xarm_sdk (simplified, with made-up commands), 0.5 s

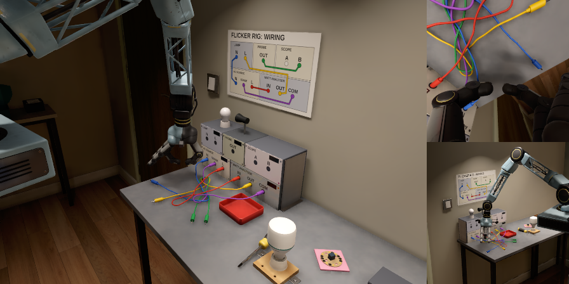R 721 97 81, 4 10 -99, -63 77 5, 17, tips 0 -21 158, 30 125 157, 0 19 160, -30 120 161. Base. Camera -19 -688 620, 71 59 -38, 64 -77 -1
arm.set_servo_cartesian([721.0, 96.9, 81.2, 177.1, 5.6, -140.9])
arm.set_gripper_position(94)
arm.move_thumb(0.0, -21.3, 158.0)
arm.move_index(30.3, 124.8, 156.9)
arm.move_middle(0.0, 18.9, 160.2)
arm.move_ring(-30.3, 119.9, 161.3)
base.move(0.0, 0.0, 0.0)

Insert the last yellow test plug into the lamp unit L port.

arm.set_servo_cartesian([683.7, 89.8, 81.3, 175.6, 3.8, -118.2])
arm.set_gripper_position(95)
arm.move_thumb(0.0, -21.5, 158.1)
arm.move_index(30.3, 125.1, 157.0)
arm.move_middle(0.0, 19.2, 160.3)
arm.move_ring(-30.3, 121.9, 159.1)
base.move(-0.1, 0.0, 0.0)
